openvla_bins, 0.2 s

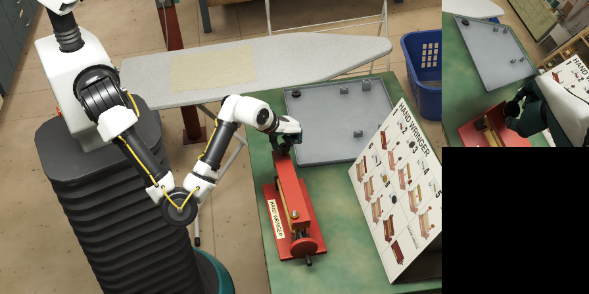R 183 -1 1634, 13 74 66, 80 -48 37, 15, tips 15 27 124, 15 69 125, 6 45 74, -10 41 66, -21 40 60. Base. Camera 1291, -14 -74 -66

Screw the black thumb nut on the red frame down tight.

128 128 128 128 128 128 54 127 121 129 127 135 129 128 128 128 128 128 128 128 128 128 128 128 128
